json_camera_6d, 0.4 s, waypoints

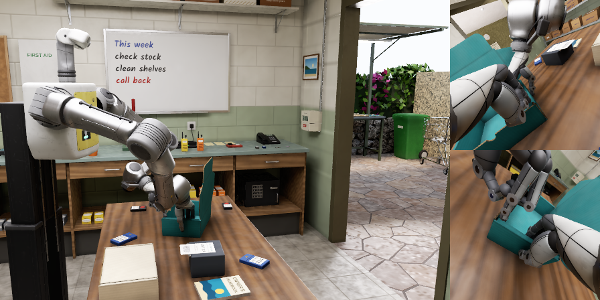R -172 321 1519, -1 98 18, 17 -17 97, 5, tips 18 43 131, 24 64 134, 7 65 134, -11 66 131. L -247 266 1532, 28 96 -3, -89 27 36, 0, tips 22 -47 87, 19 -49 134, 6 -47 80, -11 -43 72. Base. Camera 619, 0 -98 -17
{"right": {"position": [-0.172, 0.321, 1.519], "rotation": [-0.985, -0.038, 0.170, 0.174, -0.174, 0.969], "gripper": 0.005, "thumb": [0.018, 0.043, 0.131], "index": [0.024, 0.064, 0.134], "middle": [0.007, 0.065, 0.134], "ring": [-0.011, 0.066, 0.131]}, "left": {"position": [-0.247, 0.266, 1.532], "rotation": [-0.353, 0.073, -0.933, -0.893, 0.271, 0.359], "gripper": 0.000, "thumb": [0.022, -0.047, 0.087], "index": [0.019, -0.049, 0.134], "middle": [0.006, -0.047, 0.080], "ring": [-0.011, -0.043, 0.072]}, "base": [0.000, 0.000, 0.000]}

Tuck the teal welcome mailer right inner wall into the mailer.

{"right": {"position": [-0.172, 0.324, 1.520], "rotation": [-0.984, -0.039, 0.172, 0.176, -0.175, 0.969], "gripper": 0.000, "thumb": [0.011, 0.064, 0.122], "index": [0.022, 0.047, 0.127], "middle": [0.006, 0.058, 0.131], "ring": [-0.011, 0.061, 0.129]}, "left": {"position": [-0.246, 0.282, 1.534], "rotation": [-0.353, 0.074, -0.933, -0.895, 0.265, 0.359], "gripper": 0.000, "thumb": [0.023, -0.047, 0.087], "index": [0.018, -0.053, 0.135], "middle": [0.006, -0.047, 0.080], "ring": [-0.011, -0.043, 0.072]}, "base": [0.000, 0.000, 0.000]}
